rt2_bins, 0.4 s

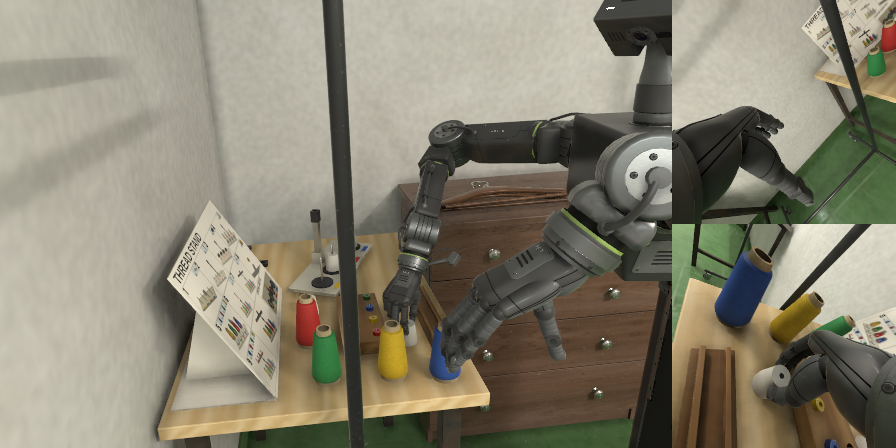R 446 -52 42, -1 0 -100, 49 87 0, 26, tips 12 18 105, 20 56 106, 5 56 106, -8 34 55, -18 33 50. L 370 422 317, 0 0 -100, -100 0 0, 81, tips 13 10 103, 18 -89 104, 3 -90 105, -11 -90 102, -24 -88 86. Base. Camera 476 829 605, 11 -93 -35, -99 -10 -6

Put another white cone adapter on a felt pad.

0 141 105 156 129 127 120 224 128 128 128 128 128 128 128 128 127 128 128 126 128 128 126 128 128 128 128 128 128 0 128 128 128 128 128 128 128 128 128 128 128 128 128 128 128 128 128 128
